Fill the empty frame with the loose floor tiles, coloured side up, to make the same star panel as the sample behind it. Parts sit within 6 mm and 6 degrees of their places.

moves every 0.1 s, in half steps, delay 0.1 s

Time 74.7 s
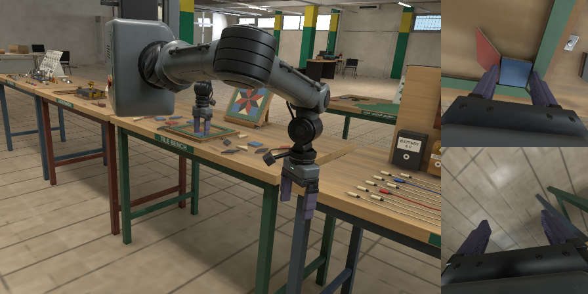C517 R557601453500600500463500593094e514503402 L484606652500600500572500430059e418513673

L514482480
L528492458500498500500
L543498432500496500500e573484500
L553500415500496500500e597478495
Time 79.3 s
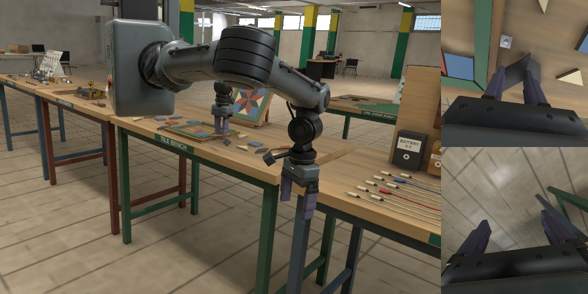C517 R557601453500600500463500593094e514503402 L506601640500600500574500433036e447505670

L468500618500504500500
L468500618
L470502610502502501500
L474504595503502499500
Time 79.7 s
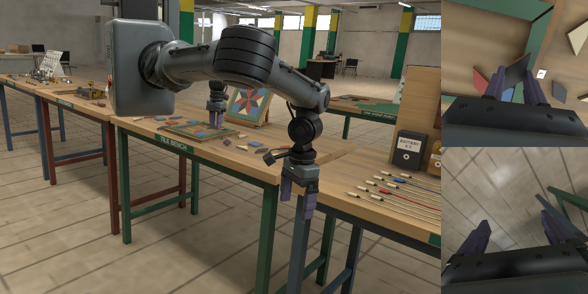C517 R557601453500600500463500593094e514503402 L499601666500600499573500432036e432507673

L479506573503502499500
L485512551500502500500
L492512530
hold
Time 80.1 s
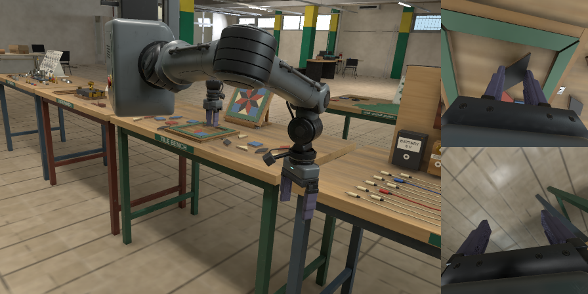C517 R557601453500600500463500593094e514503402 L495603681500600500572500431036e427509673

hold
hold
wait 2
L503498499
hold
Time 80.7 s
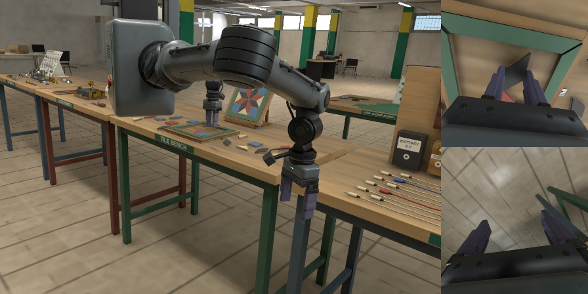C517 R557601453500600500463500593094e514503402 L495603681500600500572500431036e426509673

L502500501
hold
hold
L500502500
L498506499
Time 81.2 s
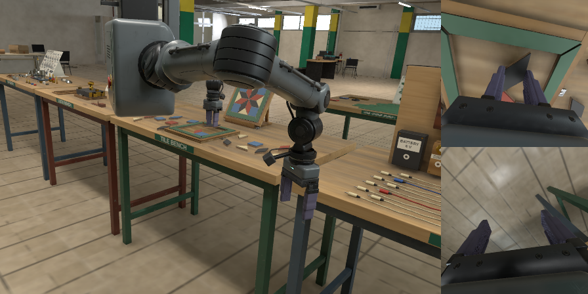C517 R557601453500600500463500593094e514503402 L495603681500600500572500431036e427509673

L498512499
L500516500e510496499
L500516500
L502512501
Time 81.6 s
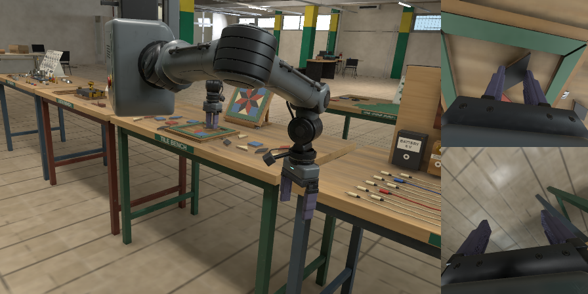C517 R557601453500600500463500593094e514503402 L495606681500600500572500431036e428509673

hold
hold
L500500500
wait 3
L500500500502500501514
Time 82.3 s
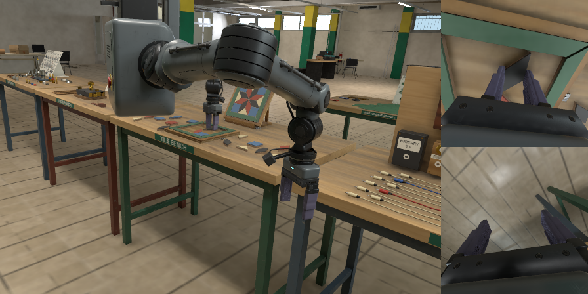C517 R557601453500600500463500593094e514503402 L495607681500600500572500431036e428509673

hold
hold
hold
hold
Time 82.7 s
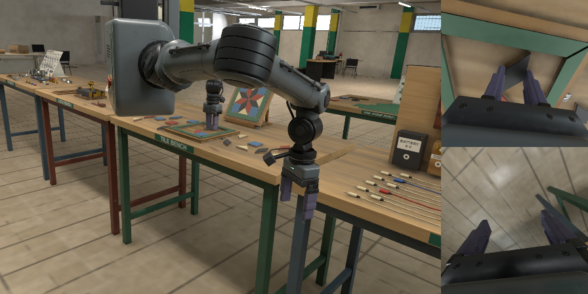C517 R557601453500600500463500593094e514503402 L495607681500600501572501431038e428509673

hold
L500494500
L500484500
L513478493
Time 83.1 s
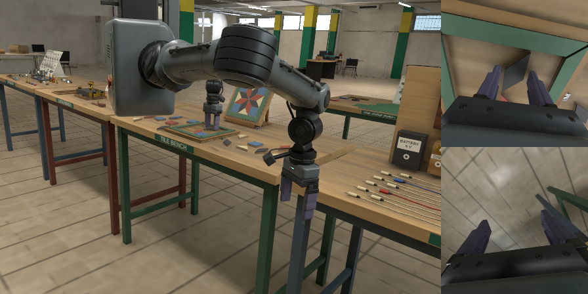C517 R557601453500600500463500593094e514503402 L495606681500600501572501431050e428509673

L533482482
L559488469498498499500
L580496456
L593498449500496500500
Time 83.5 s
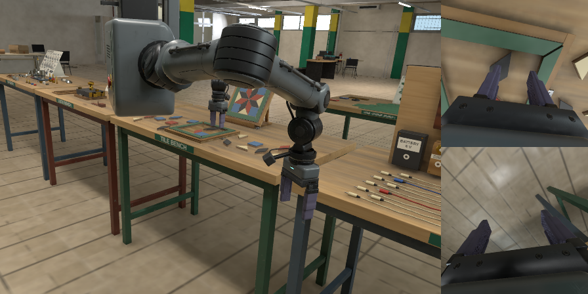C517 R557601453500600500463500593094e514503402 L504603676500600500573500431050e434507672

L594500447
L587502451500496500500
L576506458e576496471
L560510467500498500500
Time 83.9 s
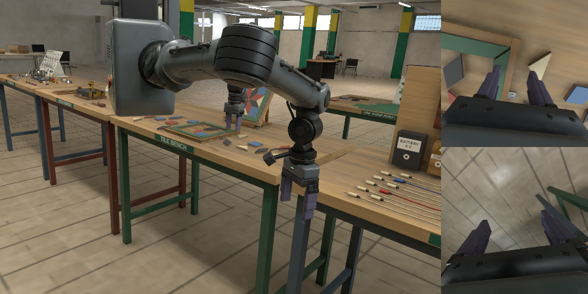C517 R558601453500600500463500593094e514503402 L524603665500600500575500433050e454506668

L543512476
L524512486
hold
hold
